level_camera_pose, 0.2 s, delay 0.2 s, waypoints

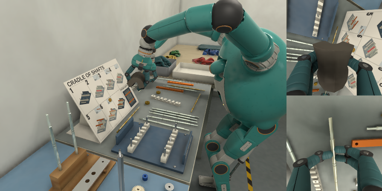R 51 512 1300, -1 100 1, 92 2 -39, 2, tips 0 -12 129, 12 8 130, -12 8 130. L -33 335 802, -26 96 3, -96 -26 13, 26, tips 0 23 146, 12 -20 147, -12 -19 147. Base. Camera 554, 0 43 90, 100 -1 0
R513628575499600501592502461002t500500500i500500500m500500500 L492584451474596503404474513026t500500500i500500500m500500500 B500500500

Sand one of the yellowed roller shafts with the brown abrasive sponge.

R513628575499600501592502461000t500516488i500487492m500483487 L492584450474596503404474513010t500497499i500502499m500502499 B500498502
